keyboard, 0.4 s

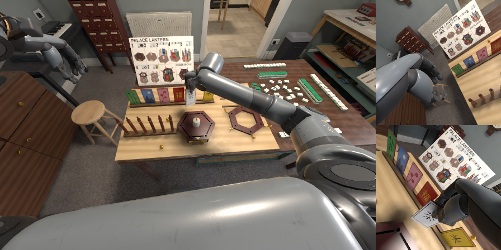R 13 465 517, -5 100 0, -50 -3 86, 0, tips 17 39 123, 24 54 125, 6 53 124, -13 42 57. L -343 240 335, 0 100 0, 14 0 -99, 24, tips 17 -27 124, 25 -67 124, 6 -67 124, -13 -40 67. Base. Head -8 58. Camera 647, 0 84 54, 100 0 0

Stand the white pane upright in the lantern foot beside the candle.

R> a23 r17 s67 q26 j2
